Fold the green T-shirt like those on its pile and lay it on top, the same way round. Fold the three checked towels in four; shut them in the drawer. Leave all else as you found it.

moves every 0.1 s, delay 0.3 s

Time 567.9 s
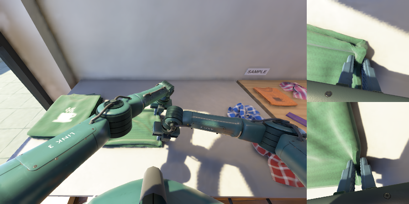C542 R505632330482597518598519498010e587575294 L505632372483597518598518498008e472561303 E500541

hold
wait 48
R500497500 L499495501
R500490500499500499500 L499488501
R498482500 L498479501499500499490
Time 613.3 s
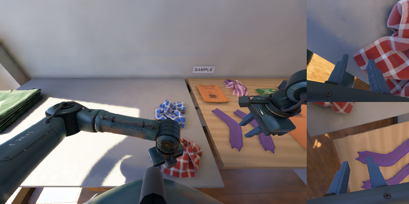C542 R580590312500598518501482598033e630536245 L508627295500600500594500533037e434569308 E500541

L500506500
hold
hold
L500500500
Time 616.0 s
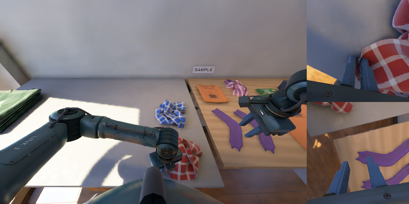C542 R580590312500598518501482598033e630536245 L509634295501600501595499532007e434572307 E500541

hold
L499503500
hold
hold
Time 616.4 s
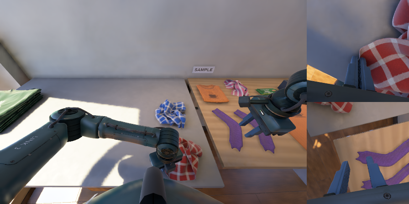C542 R580590312500598518501482598033e630536245 L508634295500600501595499532002e434572307 E500541

hold
L499502500
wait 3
L499492501499498500500
L498483502499496500500
L498470504499495500500
L498461505500494500500
L497456508502491500500
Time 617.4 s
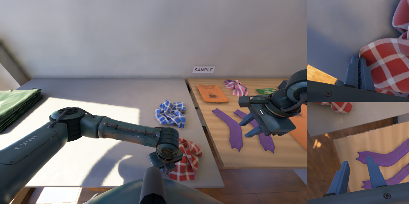C542 R580590312500598518501482598033e630536245 L508632295500600500594500534002e433570307 E500541

L496457509504489500500
L493458510506488499500
L491458511507487499500
L489458513508486499500
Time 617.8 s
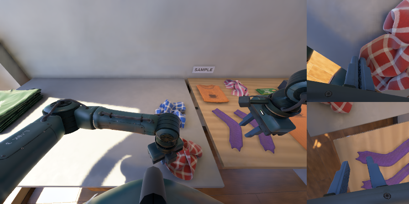C542 R580590312500598518501482598033e630536245 L507616298501600502590498544002e432562310 E500541

L488458514508486499500e491469504
L487459514508486498500e488460503
Re500501500 L486460514508486498500e486455501
L485461514508487498500e485459498
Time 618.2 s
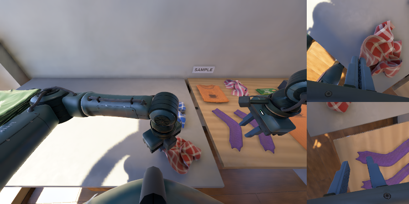C542 R580590312500598518501482598033e630535245 L503598303502599513580491560002e428552311 E500541

L485462515509488498500e485466496
L484462516510488497500e483470494
L483463517510488495500e480467490
L482463517510489495500e478469488
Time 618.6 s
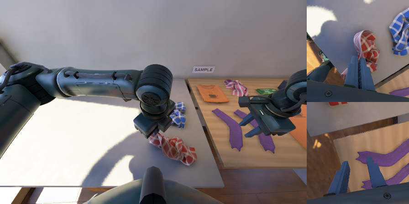C542 R580590312500598518501482598033e630536245 L498583309501597523568482571002e424538312 E500541

L481464518511489495500e479477488
L480464518511489495500e480484488
L479465519511489495500e481486488
L479466520511489495500
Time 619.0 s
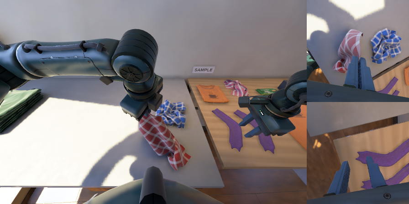C542 R580590312500598518501482598033e630536245 L490566317503592539552465578002e414523307 E500541

L479466521511489495500
L480467522511490495500
L481467524511490495500
L481468525511491494500
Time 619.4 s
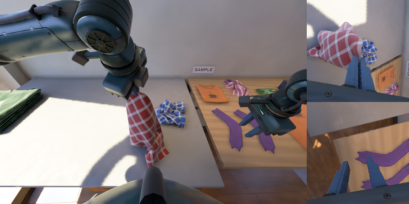C542 R580590312500598518501482598033e630536245 L483553324503585552538451579002e407519303 E500541

L481468527512492493500
L482469530513493492500
L483470531512493493500
L484472530511493494500
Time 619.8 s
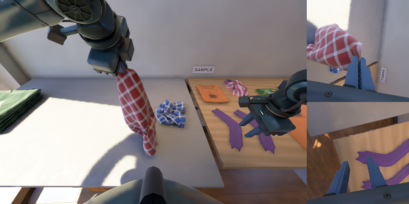C542 R580590312500598518501482598033e630536245 L474537335501575566520435573002e399516298 E500541

L486476526510494494500
L489482520508496495500
L493489514505497497500
L497494508503498499500e499497498
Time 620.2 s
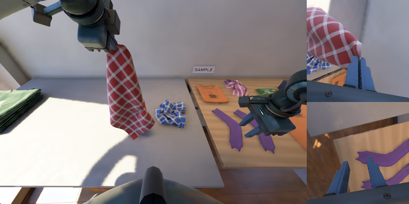C542 R580590312500598518501482598033e630536245 L467525348501563578506422563002e396516295 E500541

hold
hold
hold
hold
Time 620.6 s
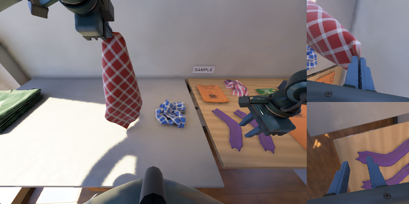C542 R580590312500598518501482598033e630536245 L465521353501558582501418558002e395515294 E500541

hold
hold
hold
hold
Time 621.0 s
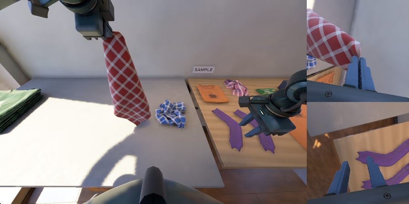C542 R580590312500598518501482598033e630536245 L465521353501558582501418558002e395515294 E500541

hold
hold
hold
hold
